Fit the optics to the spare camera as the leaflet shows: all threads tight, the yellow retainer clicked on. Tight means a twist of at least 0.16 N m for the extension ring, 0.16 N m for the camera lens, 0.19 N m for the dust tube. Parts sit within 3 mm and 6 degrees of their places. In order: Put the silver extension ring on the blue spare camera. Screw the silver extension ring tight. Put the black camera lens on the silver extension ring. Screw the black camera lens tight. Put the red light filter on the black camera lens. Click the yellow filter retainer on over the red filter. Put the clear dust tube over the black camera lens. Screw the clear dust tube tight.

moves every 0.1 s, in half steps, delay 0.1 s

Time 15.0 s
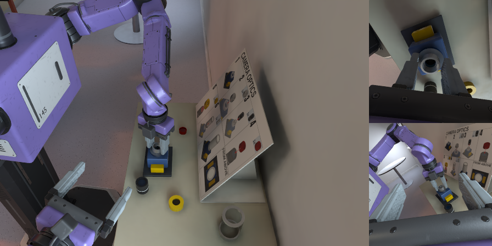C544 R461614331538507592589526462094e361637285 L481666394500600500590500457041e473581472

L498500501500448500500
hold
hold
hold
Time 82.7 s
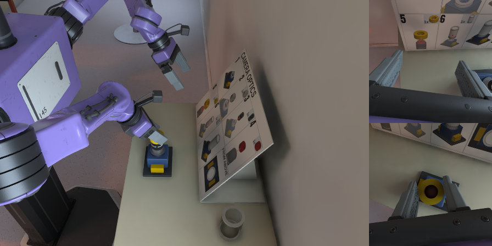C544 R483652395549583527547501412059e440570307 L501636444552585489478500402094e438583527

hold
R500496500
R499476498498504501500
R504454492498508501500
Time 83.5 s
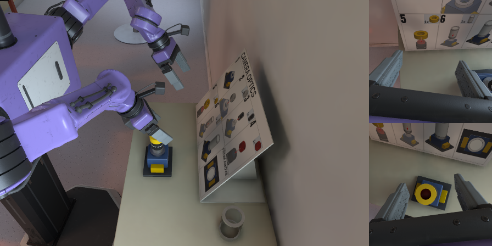C544 R486642391551583522540500408080e436566305 L501636444552585489478500402094e438583527

R577500396500526500500
R581514394499526498500
R579522395499526496500
R579522395499526496500
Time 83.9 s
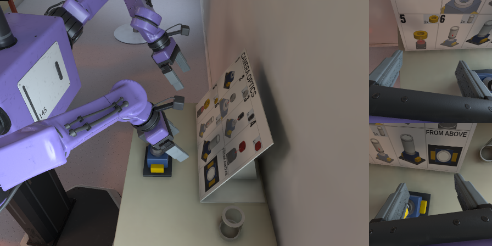C544 R499642374554583514526500403080e431568298 L501636444552585489478500402094e438583527

R579524395499526496500
R578524393499526496500
R578524393499526496500
R577524396501526494500
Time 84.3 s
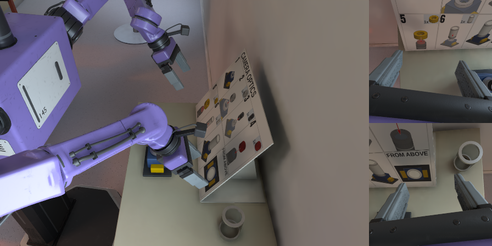C544 R512645356557582506511499401080e429573293 L501636444552585489478500402094e438583527

R573520404500524493500
R563518415500520493500
R548512435501516494500
R532510455499512496500
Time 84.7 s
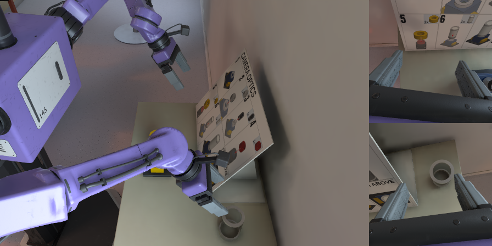C544 R524649340560580499498500400080e430577291 L501636444552585489478500402094e438583527

R518504476
R508502490
hold
hold
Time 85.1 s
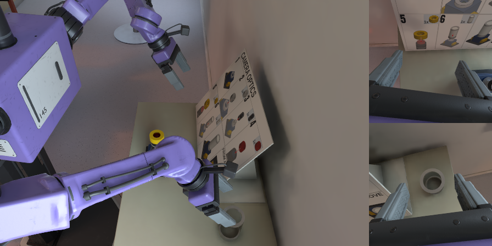C544 R527650336561579496494499400080e430578291 L501636444552585489478500402094e438583527

R509514499
R521532498
R532556498503500501500
R537572497
R529570497
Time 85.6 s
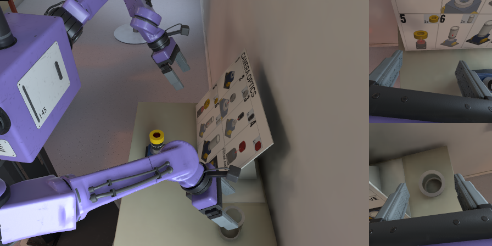C544 R530654336561579496494500400080e433580292 L501636444552585489478500402094e438583527

R518558498
R507536500
R500520500
hold
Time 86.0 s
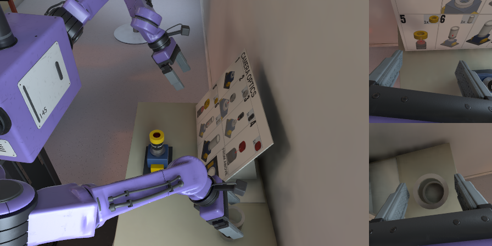C544 R534664335561579497494500400080e437586294 L501636444552585489478500402094e438583527

R500502500
hold
hold
R500500500500500500468
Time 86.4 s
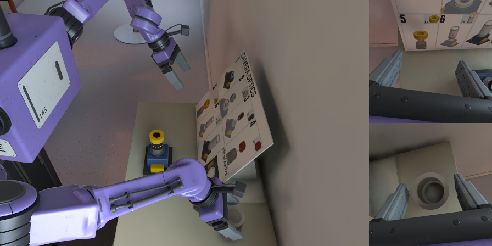C544 R534666335561579497494501400080e437586295 L501636444552585489478500402094e438583527

hold
hold
hold
R497490502
R489472509
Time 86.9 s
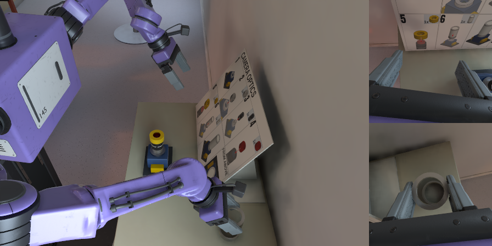C544 R534666335561579497494501400055e437586295 L501636444552585489478500402094e438583527

R479446519500496500490
R467422529498488501500
R458400538499482503500
R452388544499478503500
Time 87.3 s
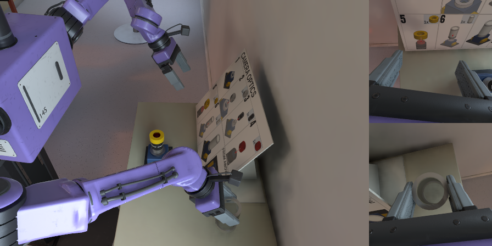C544 R530657339561579499498500400055e435582293 L501636444552585489478500402094e438583527

R446388553499476503500
R436394559499476503500
R424408570499476503500
R415424578501476502500
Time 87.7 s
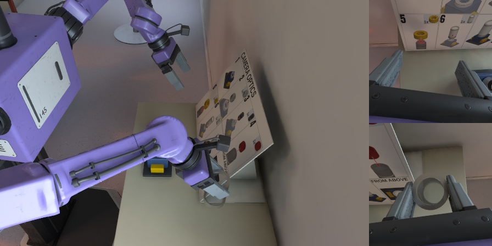C544 R521639347560580506511500401055e428574291 L501636444552585489478500402094e438583527

R408444585501476502500
R401466590501476502500
R398482592500474500500
R394496594500474500500
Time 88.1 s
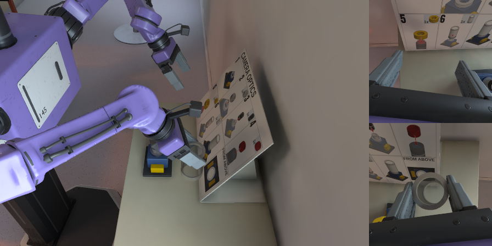C544 R506630361558580515524500403055e422569290 L501636444552585489478500402094e438583527

R393502595500474500500
R393504595502476499500
R398506592502476499500
R404506588502478499500
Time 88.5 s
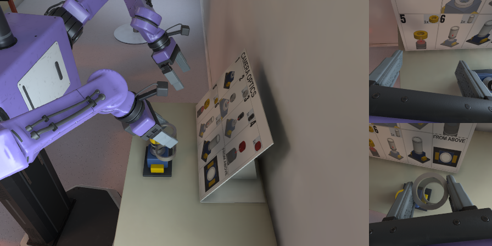C544 R489630377556579523538500407055e421566291 L501636444552585489478500402094e438583527

R419504573502482499500
R437502556502486499500
R456502539
R476502521500496500500
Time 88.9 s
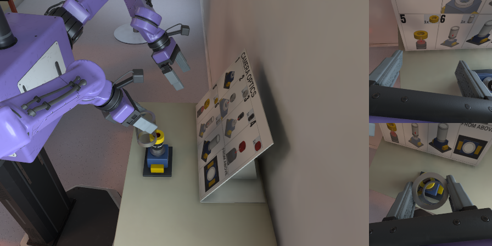C544 R476630388555579528546500411055e423563295 L501636444552585489478500402094e438583527

R488502511
hold
hold
hold
R516500509
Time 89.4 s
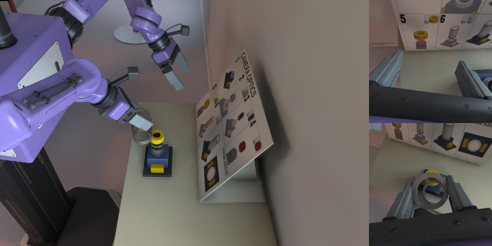C544 R473630390554579529547500412055e424562297 L501636444552585489478500402094e438583527

R534502518
R548504526
R550506529
R538508521
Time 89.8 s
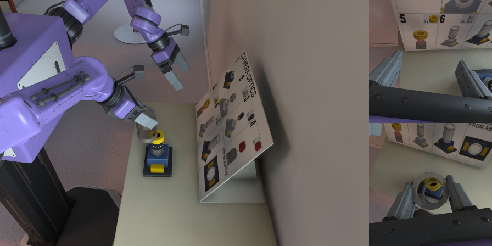C544 R478631392554579529547500412055e427562300 L501636444552585489478501402094e438583527

R523510513502500499500
R509522503
R503538501
R500554500
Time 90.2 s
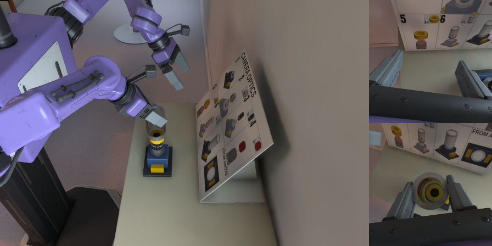C544 R483633395554579529547500412055e431563303 L501636444552585489478500402094e438583527

R500564500
R500566500
R498562501
R497550499
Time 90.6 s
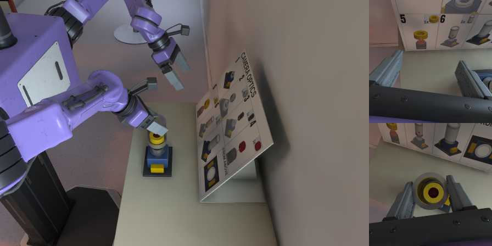C544 R483643395554579529547500412055e435566304 L501636444552585489478500402094e438583527

R497538499
R500526500
R500518500
hold
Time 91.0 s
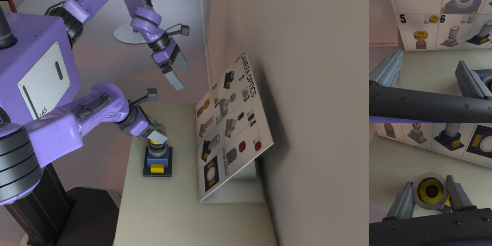C544 R483650395554579529547500412055e439569306 L501636444552585489478500402094e438583527

hold
hold
hold
R500502500500500500514
hold
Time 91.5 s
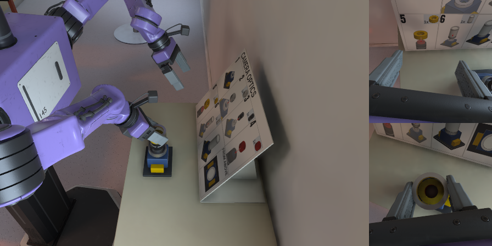C544 R483651395554579529547500412055e439570306 L501636444552585489478500402094e438583527

hold
hold
R500500500496500505500
R499502498491500516500
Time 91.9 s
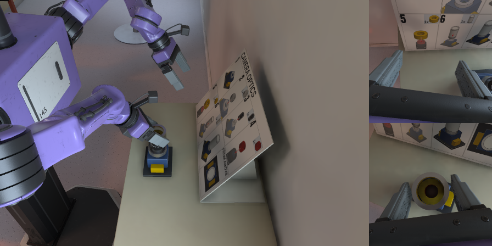C544 R483651395554579529547500412069e439570306 L501636444552585489478500402094e438583527

R497502499485502524500
R496504498482500531500
R494504499481500537500
R494504499481500539500
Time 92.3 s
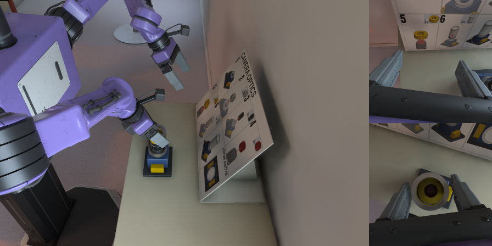C544 R483652395543587522547499412069e440568309 L501636444552585489478500402094e438583527

R494504499481500539500
R494504499479500538500
R494502499479500538500
R493500497479500538500
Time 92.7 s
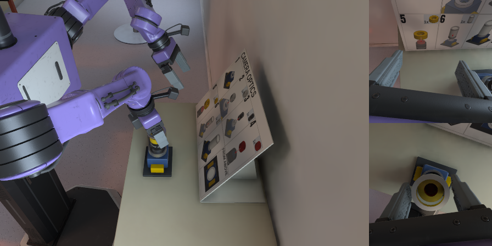C544 R482653395522597512547500412069e443567314 L501636444552585489478501402094e438583527

R493500497483500535500
R496500498486500529500
R497500499489492519500
R499500498492478510500
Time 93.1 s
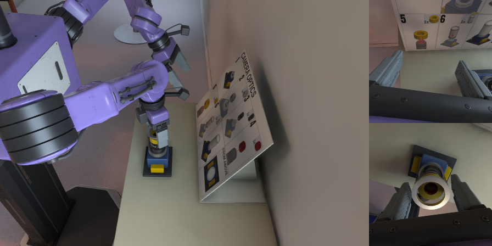C544 R481653394503600502547500412069e446568321 L501636444552585489478501402094e438583527

R497500499498472504500
hold
hold
hold
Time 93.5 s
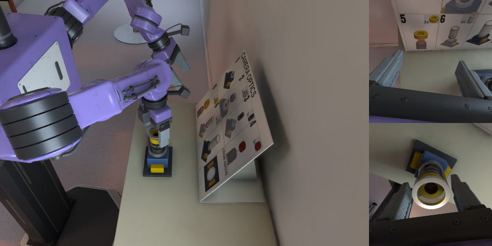C544 R481653394500600500558500418069e447569323 L501636444552585489478500402094e438583527

hold
R500500500500518500481e499494506
R500500500500542500500
R500500500500580500500
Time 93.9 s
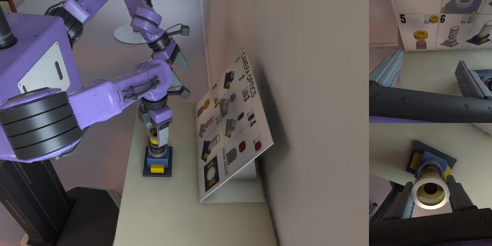C544 R481653394500600500554500416056e447569323 L501636444552585489478500402094e438583527

R500502500500612500500
R498502501500632500493
R498502501500640500500
R498502501500642500500e496490508
